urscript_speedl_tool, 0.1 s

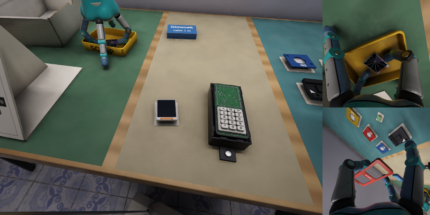R 327 74 218, 13 76 64, -98 1 18, 41, tips 0 -27 122, 80 0 120, 0 28 123, -87 0 113. L -140 232 400, 1 100 1, 100 -1 9, 41, tips 0 27 112, 95 0 110, 0 -27 111, -94 0 111. Base. Head 24 52. Camera 238, 0 79 62, 100 0 0

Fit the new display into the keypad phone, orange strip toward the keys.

speedl(in_tool([0.000, 0.000, 0.000, 0.00, 0.00, 0.00]), a=5) # right
rq_move(201) # right
set_thumb([0.000, 0.000, 0.000]) # right
set_index([0.000, 0.000, 0.000]) # right
set_middle([0.000, 0.000, 0.000]) # right
set_ring([0.000, 0.000, 0.000]) # right
speedl(in_tool([0.000, -0.003, -0.068, 0.00, 0.00, 0.00]), a=5) # left
rq_move(172) # left
set_thumb([0.000, 0.000, 0.000]) # left
set_index([0.000, 0.000, 0.000]) # left
set_middle([0.000, 0.000, 0.000]) # left
set_ring([0.000, 0.000, 0.000]) # left
set_base([0.000, 0.000, 0.00])
set_head([0.00, 0.00])
